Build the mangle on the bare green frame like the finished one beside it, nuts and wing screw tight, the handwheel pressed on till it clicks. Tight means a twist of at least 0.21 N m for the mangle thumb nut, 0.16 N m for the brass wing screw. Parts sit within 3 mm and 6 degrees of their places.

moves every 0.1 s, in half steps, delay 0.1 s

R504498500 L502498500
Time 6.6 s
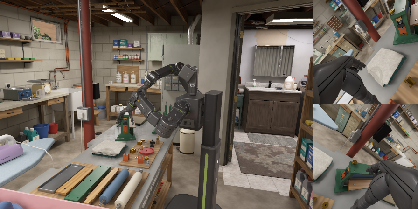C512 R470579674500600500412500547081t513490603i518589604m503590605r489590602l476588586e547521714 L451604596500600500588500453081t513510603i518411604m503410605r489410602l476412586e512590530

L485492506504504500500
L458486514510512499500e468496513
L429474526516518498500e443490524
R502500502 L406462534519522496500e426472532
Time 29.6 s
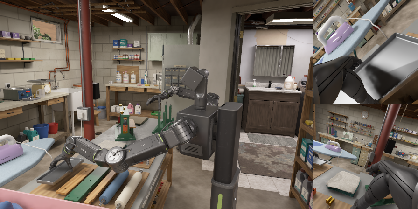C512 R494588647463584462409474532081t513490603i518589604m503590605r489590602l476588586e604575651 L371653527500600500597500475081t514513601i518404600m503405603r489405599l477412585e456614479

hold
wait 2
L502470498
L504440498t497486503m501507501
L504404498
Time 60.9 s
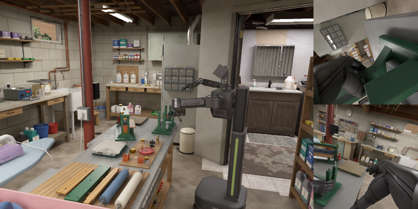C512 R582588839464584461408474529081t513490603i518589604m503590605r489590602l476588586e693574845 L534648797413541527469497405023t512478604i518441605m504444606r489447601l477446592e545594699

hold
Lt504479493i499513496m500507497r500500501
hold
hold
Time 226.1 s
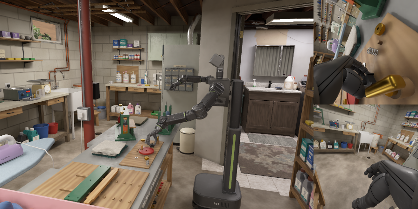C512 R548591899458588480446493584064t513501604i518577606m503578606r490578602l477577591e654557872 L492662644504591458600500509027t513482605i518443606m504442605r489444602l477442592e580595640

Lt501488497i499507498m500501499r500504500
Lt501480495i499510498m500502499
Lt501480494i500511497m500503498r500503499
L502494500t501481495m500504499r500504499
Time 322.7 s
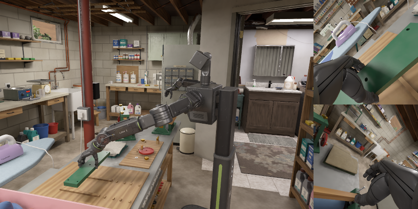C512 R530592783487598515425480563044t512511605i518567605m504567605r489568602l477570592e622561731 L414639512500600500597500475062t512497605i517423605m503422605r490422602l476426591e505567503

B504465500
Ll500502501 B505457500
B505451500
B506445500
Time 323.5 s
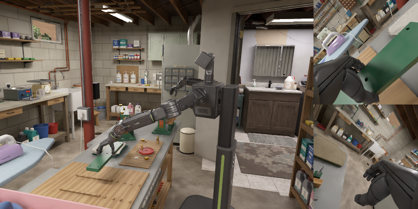C512 R546593821487598515425480563044t512511605i518567605m504567605r489568602l477570592e638561768 L429639551500600500597500475062t513497605i517423605m503422605r490422602l476426592e521567540

B507431500
B507433500
B507435500
Lt501460492m501512499l501501500 B507438499
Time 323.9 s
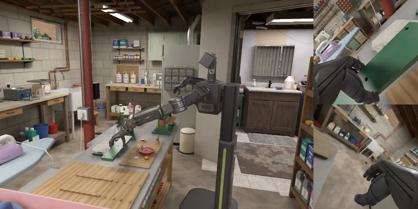C512 R558593849487598515425480563044t512511605i518567605m504567605r489568602l477570592e650561796 L441639579500600500597500475062t513497605i517423605m503422605r490422602l476426592e533567568

B506443499
B506449500
B505455500
B504462500
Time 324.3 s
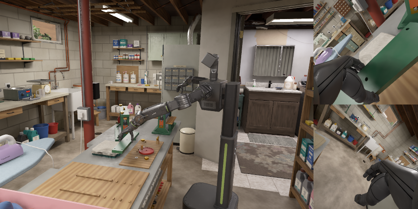C512 R568593873487598515425480563044t512511605i518567605m504567605r489568602l477570592e660561820 L451638603500600500597500475062t513497605i518423605m504422605r490422602l476426591e542567592

B503471500
B502479500
B501488500
hold
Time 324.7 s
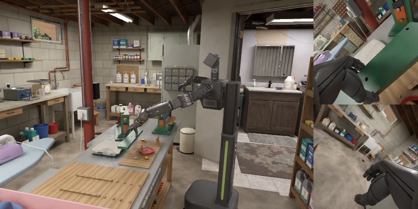C512 R574593886487598515425480563044t512511605i518567605m504567605r489568602l477570592e665561832 L457638616500600499597500475062t513497605i518423605m504422605r490422602l476426591e548567604

hold
L505476527501502492500 B500500500
L511452562502506486500
L517426598504508480500
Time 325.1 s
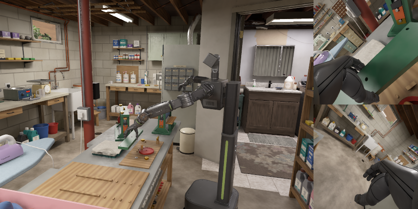C512 R574593886487598515425480563044t512511605i518567605m504567605r489568602l477570592e666561833 L457638617501600500597499475062t513497605i518423605m504422605r490422602l476426591e548567605

L522414617505510476500
L524410627507512473500
L528412632507512473500
L533414636507512475500
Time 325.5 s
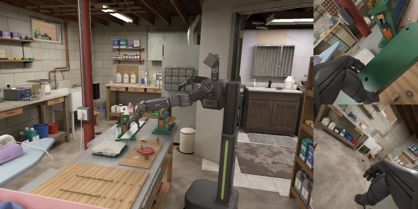C512 R574593887487598515425480563044t512511605i518567605m504567605r489568602l477570592e666561833 L460627634514599502594488470062t513497605i518423605m504422605r490422602l476426591e547566606

L539416639508512479500
L545420642508512481500
L551424644510512483500
L555430645509510487500e464512538
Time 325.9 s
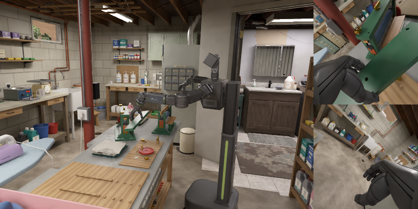C512 R574593886487598515425480563044t512511605i518567605m504567605r489568602l477570592e666561833 L465616653525597504591478464062t513497605i518423605m504422605r490422602l476426591e542569611

L559436645509510491500e462494538
L563440644507508493500e461484540
L569444644507508495500e461472540
L573448643506506499500e463468540
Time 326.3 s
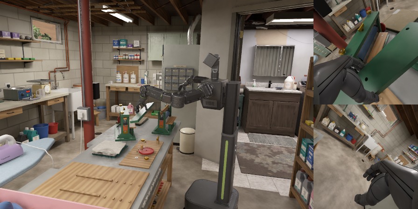C512 R574593886487598515425480563044t512511605i518567605m504567605r489568602l477570592e666561833 L475604679532594507586473457062t513497605i518423605m504422605r490422602l476426591e536569616

L577454643506504503500e461462546
L581460642503502506500e458456552
Re496500502 L583464640501500508500e459446562
L587470640501498510500e458440572
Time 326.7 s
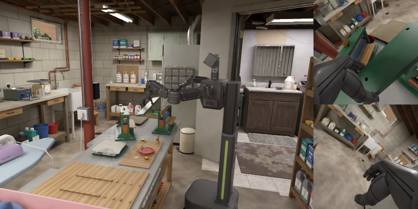C512 R574593887487598515425480563044t512511605i518567605m504567605r489568602l477570592e666560833 L486597702532594508585475455062t513497605i518423605m504422605r490422602l476426591e530563623

L590476638498496514500e458426586
L592484639496492516500e460414606
L592490639494490519500e466400629
L592500637492486521500e479386655
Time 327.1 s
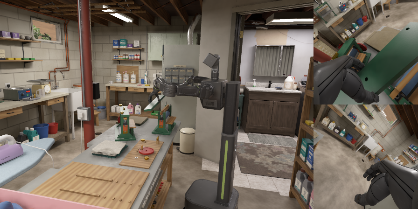C512 R574593887487598515425480563044t512511605i518567605m504567605r489568602l477570592e666561833 L500594726525596507588480456062t513497605i518423605m504422605r490422602l476426591e523553637

L592508635491484523500e501374679
L587518626489480525500e519386691
L580526615489478523500e539404695
L566530596492480521500e549430674
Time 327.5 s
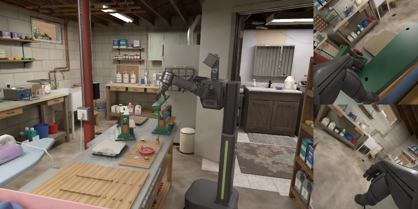C512 R574593887487598515425480563044t512511605i518567605m504567605r489568602l477570592e666561833 L512595745515599504592488463062t513497605i518423605m504422605r490422602l476426591e521534663

L550526574494482517500e553452645
L531516544t500460491m500512498e540474595
L516506520
L506498505500498502500
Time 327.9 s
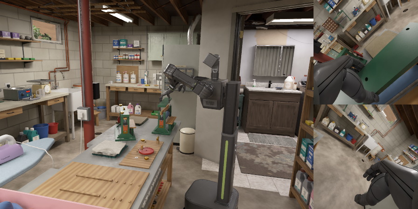C512 R574593887487598515425480563044t512511605i518567605m504567605r489568602l477570592e666561833 L523601762503600499597497475062t513497605i518423605m504422605r490422602l476426591e529524688

hold
hold
hold
L502498496498502500500
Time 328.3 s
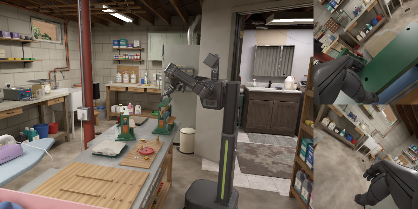C512 R574593887487598515425480563044t512511605i518567605m504567605r489568602l477570592e666561833 L523602763502600499597498476062t512497605i518423605m504422605r490422602l476426591e530524690

L501500492496502502500
L499502490496504502500
L499502490496504502500
L501504492t502460491r500507501
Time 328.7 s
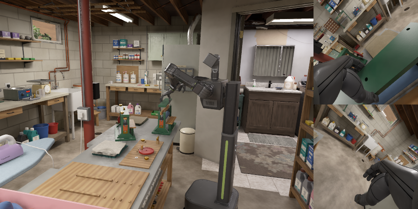C512 R574593887487598515425480563044t512511605i518567605m504567605r489568602l477570592e666561833 L523602762501600497597498475062t512497605i518423605m504422605r490422602l476426591e530524690

L501506494
L500508496
L500508496r500505500l500499500
L500508496
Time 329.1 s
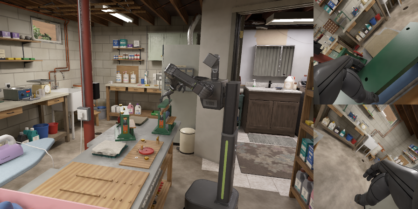C512 R574593887487598515425480563044t512511605i518567605m504567605r489568602l477570592e666561833 L523604762501600496596498474062t512497605i518423605m504422605r490422603l476426591e530525690

L502508496
L502506496
hold
hold
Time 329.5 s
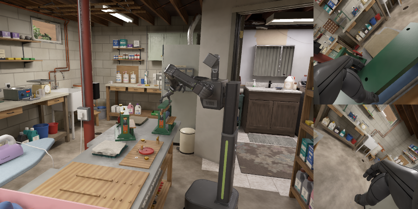C512 R574593887487598515425480563044t512511605i518567605m504567605r489568602l477570592e666561833 L523606762501600496597498474062t512497605i518423605m504422605r490422603l476424591e529526691

hold
Lt503460492r500506500
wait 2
L500494496
L501494494
hold
L501496494
